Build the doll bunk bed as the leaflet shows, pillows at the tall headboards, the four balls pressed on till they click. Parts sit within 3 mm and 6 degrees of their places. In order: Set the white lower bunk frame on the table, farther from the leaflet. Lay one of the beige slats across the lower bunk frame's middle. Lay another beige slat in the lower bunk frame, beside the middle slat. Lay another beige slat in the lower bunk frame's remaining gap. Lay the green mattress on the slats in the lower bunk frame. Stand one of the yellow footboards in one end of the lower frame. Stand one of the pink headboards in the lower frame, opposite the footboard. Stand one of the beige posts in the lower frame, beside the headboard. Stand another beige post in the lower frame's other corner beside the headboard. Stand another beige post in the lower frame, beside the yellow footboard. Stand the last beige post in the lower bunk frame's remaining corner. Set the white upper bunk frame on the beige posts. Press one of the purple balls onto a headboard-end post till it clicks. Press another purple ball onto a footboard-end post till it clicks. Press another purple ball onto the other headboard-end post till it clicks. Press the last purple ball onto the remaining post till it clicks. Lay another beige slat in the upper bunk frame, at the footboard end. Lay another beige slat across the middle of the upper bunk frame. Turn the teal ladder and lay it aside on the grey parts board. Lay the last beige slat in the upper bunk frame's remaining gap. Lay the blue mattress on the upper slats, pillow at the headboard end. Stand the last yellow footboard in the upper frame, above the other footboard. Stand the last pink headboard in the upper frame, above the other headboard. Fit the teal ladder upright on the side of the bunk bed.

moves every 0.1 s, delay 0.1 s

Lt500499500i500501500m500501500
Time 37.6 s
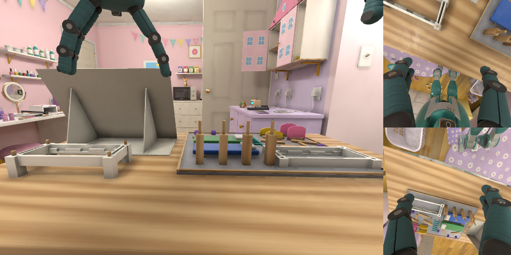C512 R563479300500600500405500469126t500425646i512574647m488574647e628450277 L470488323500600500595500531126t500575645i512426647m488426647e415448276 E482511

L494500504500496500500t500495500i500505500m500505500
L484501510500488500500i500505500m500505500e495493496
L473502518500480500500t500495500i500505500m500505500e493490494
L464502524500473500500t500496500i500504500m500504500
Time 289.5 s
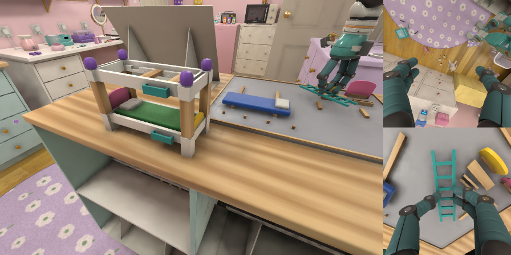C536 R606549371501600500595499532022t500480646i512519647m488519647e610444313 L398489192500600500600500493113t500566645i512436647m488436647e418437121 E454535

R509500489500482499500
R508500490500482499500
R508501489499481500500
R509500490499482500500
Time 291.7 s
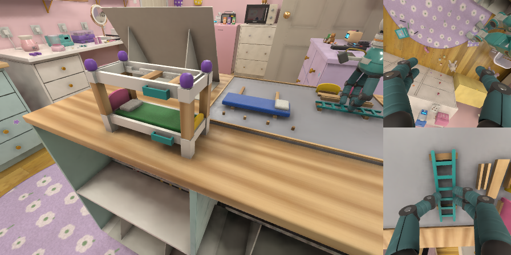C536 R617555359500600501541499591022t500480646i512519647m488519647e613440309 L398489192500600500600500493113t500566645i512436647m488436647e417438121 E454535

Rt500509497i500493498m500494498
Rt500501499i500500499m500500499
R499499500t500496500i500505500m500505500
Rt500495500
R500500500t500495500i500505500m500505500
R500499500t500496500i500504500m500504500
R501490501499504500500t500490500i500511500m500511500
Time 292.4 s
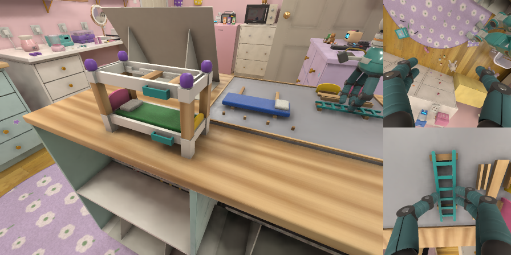C536 R617555359500600501541499591030t500476646i512523647m488523647e613440309 L398490192500600500600500493113t500566645i512436647m488436647e417438121 E454535

R501481503500509500500t500482500i500518500m500518500
R502481509500518500500t500483500i500517500m500517500
R504487515500526501500
R505492519500531501500
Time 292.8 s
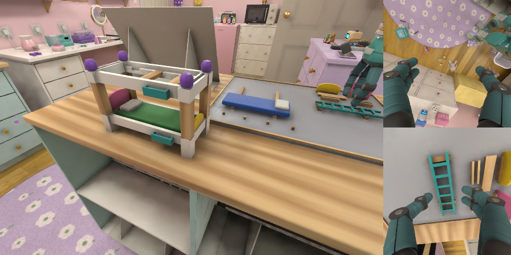C536 R617549360501600501554499584062t500460646i512539647m488539647e613438307 L398490192500600500600500493113t500566645i512436647m488436647e417438121 E454535

R505496519499532500500
R504499518499533500500
R505500518500533500500
R505499519500532500500
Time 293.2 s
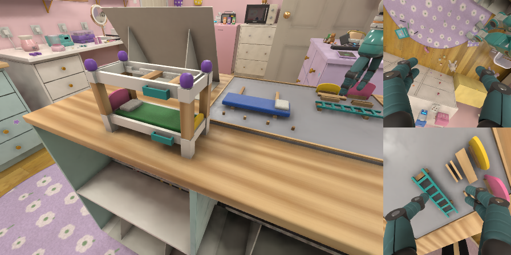C536 R619547368500600500587500550071t500456646i512543647m488543647e612441310 L398490192500600500600500493113t500566645i512436647m488436647e417438121 E454535

R505500519500532500500
R505500519500533500500
R505501519500533499500
R504502518500532499500
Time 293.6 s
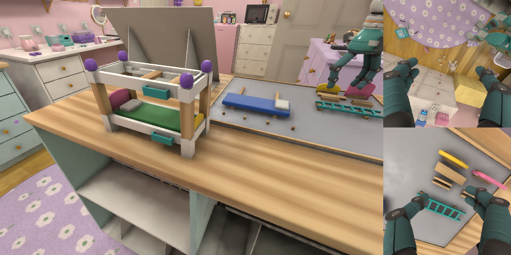C536 R622547376501600500600499503071t500455646i512543647m488543647e610447315 L398489192500600500600500493113t500566645i512436647m488436647e417438121 E454535

R504504517500530500500
R503508513500523500500
R502511508500515500500
R501508504500507500500
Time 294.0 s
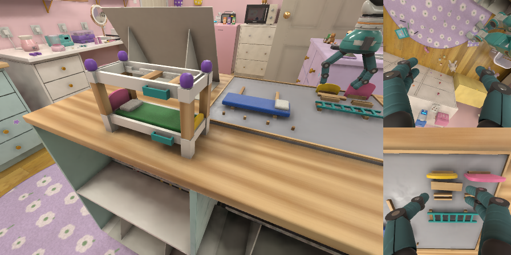C536 R623549383502600500592498461071t500455646i512543647m488543647e608455319 L398489192500600500600500493113t500566645i512436647m488436647e417438121 E454535

hold
hold
hold
R500507499500501499500
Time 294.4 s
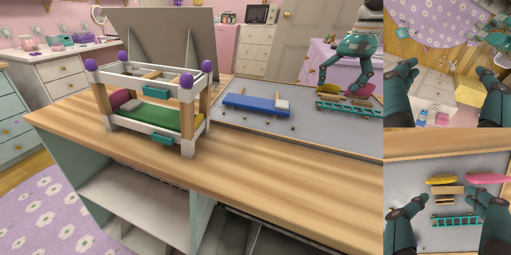C536 R624551384502600500590498455071t500455646i512543647m488543647e607457320 L398489192500600500600500493113t500566645i512436647m488436647e417438121 E454535

R500514499
R500517499499501500500
R500514500
R499508500
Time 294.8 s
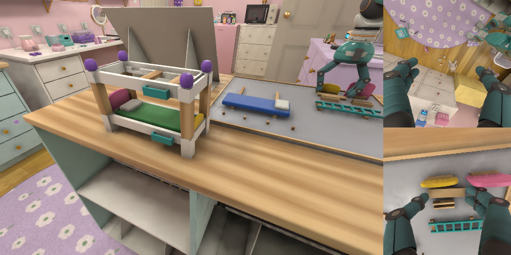C536 R624556384502600499589498454071t500455646i512543647m488543647e606460321 L398490192500600500600500493113t500566645i512436647m488436647e417438121 E454535

R500502500
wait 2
Rt500504500i500496500m500496500
Rt500505500i500495500m500495500
Rm500495500
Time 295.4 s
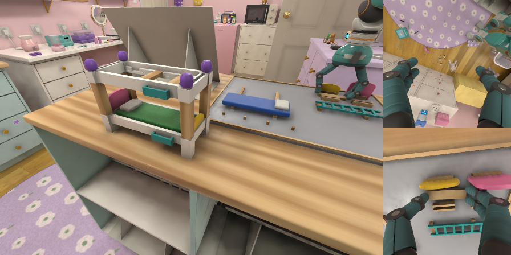C536 R624557384502600499589498454069t500456646i512542647m488542647e606462321 L398490192500600500600500493113t500566645i512436647m488436647e417438121 E454535

Rt500505500i500495500m500495500
Rt500505500i500495500m500495500
Rt500505500i500495500m500495500
Rt500505500i500495500m500495500
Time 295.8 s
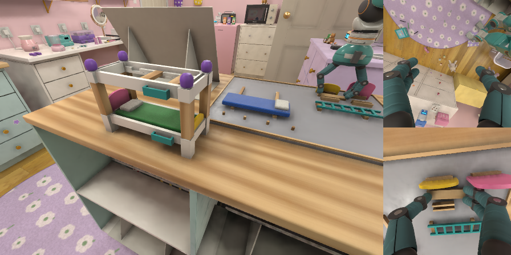C536 R624557384502600499589497454059t500462646i512538647m488538647e606462321 L398490192500600500600500493113t500566645i512436647m488436647e417438121 E454535

R498501501t500503500i500498500m500498500
R493500503t500507499i500495499m500495499
R487498506t500511498i500492499m500492499
R482498508
R481498509i500491499
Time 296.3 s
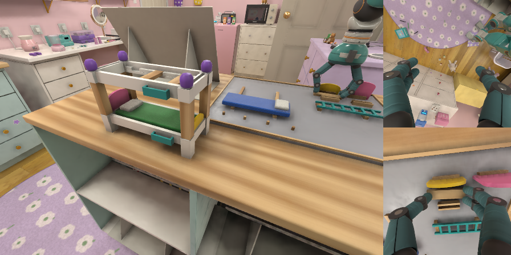C536 R620557386502600499589498454059t500462646i512538647m488538647e605462322 L398490192500600500600500493113t500566645i512436647m488436647e417438121 E454535

R481499509e491501506
R482500509
R482502508
R485502507
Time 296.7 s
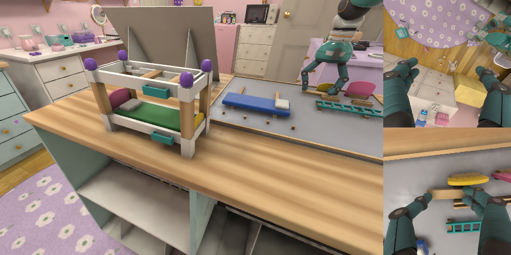C536 R612556389502600499589498454059t500462646i512538647m488538647e602462324 L398489192500600500600500493113t500566645i512436647m488436647e417438121 E454535

R491501504
R497501501
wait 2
Rt500509498i500493499m500493499
Rt500502500i500499500m500499500
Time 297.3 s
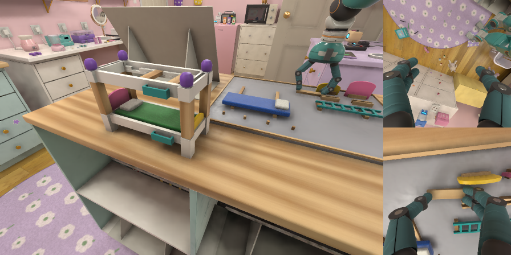C536 R609557391502600499589498454059t500462646i512538647m488538647e600464325 L398489192500600500600500493113t500566645i512436647m488436647e417438121 E454535

Rt500494500i500505500m500505500
Rt500491500i500507500m500507500
Rt500490500i500508500m500508500
Rt500493500
Rt500497500i500502500m500502500
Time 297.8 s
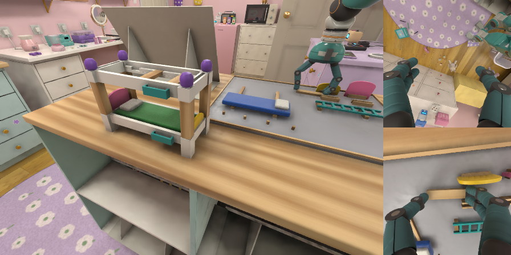C536 R609557391502600499589498454074t500453646i512545647m488545647e600464325 L398489192500600500600500493113t500566645i512436647m488436647e417438121 E454535

Rt500501500
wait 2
R500490500
R500482500
R500486500
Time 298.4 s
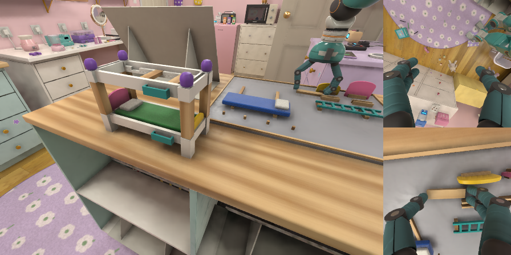C536 R609555391502600499589498454076t500453646i512546647m488546647e600463325 L398489192500600500600500493113t500566645i512436647m488436647e417438121 E454535

hold
R500500500
hold
R500499500500501500500t500504500i500497500m500496500
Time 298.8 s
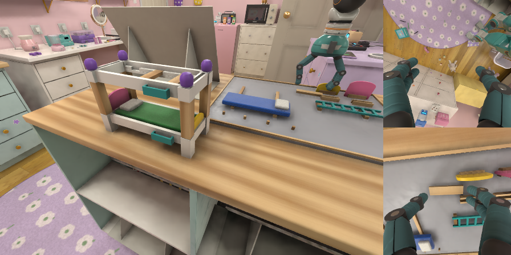C536 R609552391502600499589498454076t500453646i512546647m488546647e601460324 L398489192500600500600500493113t500566645i512436647m488436647e417438121 E454535

R500498500500507500500t500511500i500489500m500488500
R500497500500515500500t500511500i500489500m500488500
R500496500500523500500t500511500i500488500m500488500
R500495500500528501500t500512500i500488500m500488500
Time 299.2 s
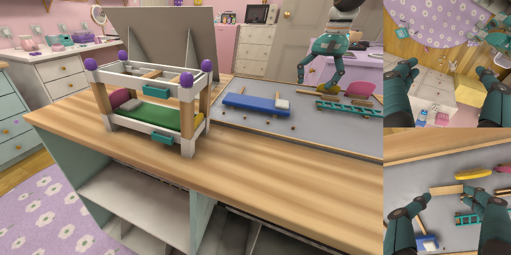C536 R609551391502600499583498445059t500462646i512538647m488537647e601460324 L398489192500600500600500493113t500566645i512436647m488436647e417438121 E454535

R500494500500530501500t500512500i500487500m500488500
R500494500500531500500t500513500i500487500m500488500
R500494499500531500500t500512500i500487500m500488500
R499495499500530500500t500504499i500496499m500497499
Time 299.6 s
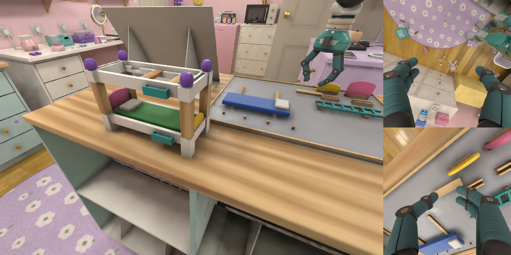C536 R609549391502600499552499414030t500476646i512523647m488523647e602458324 L398489192500600500600500493113t500566645i512436647m488436647e417438121 E454535

R499497499500530500500t500503500i500496500m500497500
R499499499500530500500t500503499i500497499m500498499
R499502499500530500500t500507498i500494498m500495499
R499504499500530500500t500501500i500499500m500499500
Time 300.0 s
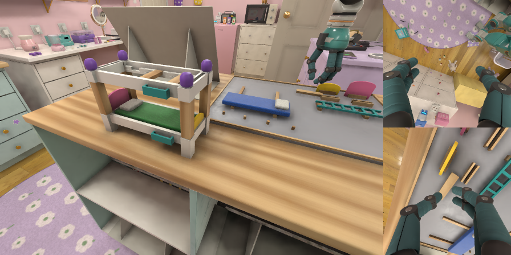C536 R608547391502600500509500400017t500483645i512516647m488517646e602457323 L398489192500600500600500493113t500566645i512436647m488436647e417438121 E454535

R499505499500530500500t500503499i500497499m500498499
R500506500500528500500t500499501i500501501m500499501
R500507500500521500500t500502500i500499500m500499500
R500506500500514499500t500505498i500496499m500496499
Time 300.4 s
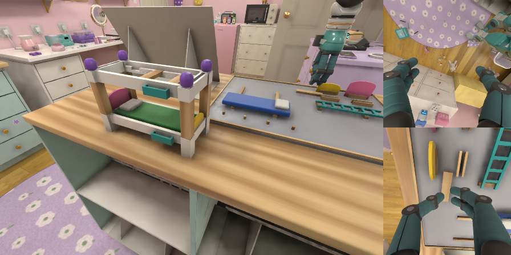C536 R608549390502600500466500406011t500486645i512513646m488515646e602458324 L398489192500600500600500493113t500566645i512436647m488436647e417438121 E454535

R500504500500507499500t500499500i500501500m500500501
R499501500500502500500t500497501m500501501
R500500500
hold
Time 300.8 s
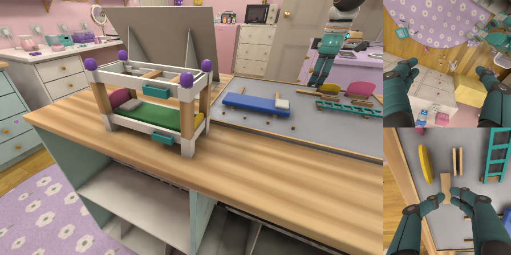C536 R608551390503600500453501412010t500486644i512513646m488514647e601458324 L398489192500600500600500493113t500566645i512436647m488436647e417438121 E454535

R500501500
R500507500e495503505
R500512500499499500500
R499513501
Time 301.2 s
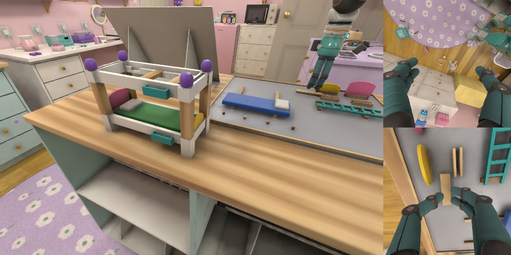C536 R608553390502600499454501411013t500485645i512515646m488514647e601459325 L398489192500600500600500493113t500566645i512436647m488436647e417438121 E454535

R500512500
R500507500
hold
hold
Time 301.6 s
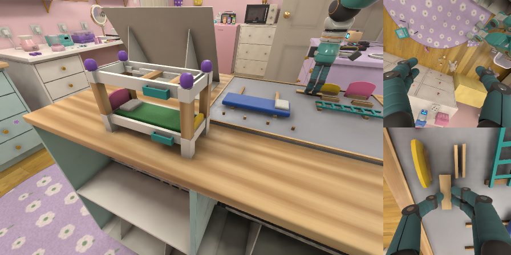C536 R608557390502600499454500411013t500485645i512515646m488514647e599462326 L398489192500600500600500493113t500566645i512436647m488436647e417438121 E454535

Rt500504501i500497501m500495500
Rt500504500i500496500
Rt500505500i500495500m500494500
Rt500506500i500495500m500494500
Rt500503500i500495500m500494499
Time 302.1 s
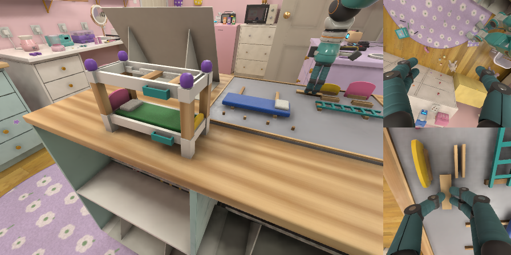C536 R608557390503600499454500411007t500488646i512512647m488511647e599462326 L398490192500600500600500493113t500566645i512436647m488436647e417438121 E454535

Rt500503498i500499499m500497498
Rt500507496i500495497m500494497
Rt500512494i500492496m500491496
Rt500513494i500491496m500489496
R500499500
R500492500
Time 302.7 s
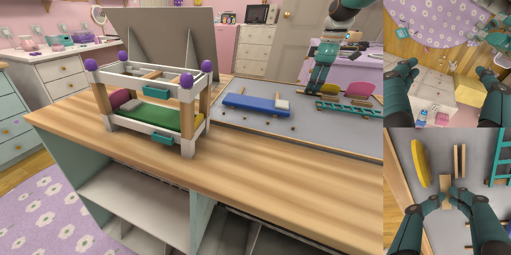C536 R608557390502600499454500411005t500488646i512510647m488510647e599462326 L398490192500600500600500493113t500566645i512436647m488436647e417438121 E454535

R499481500500499500500
R495467498500497500500
R491457496501494500500
R484454494501492500500
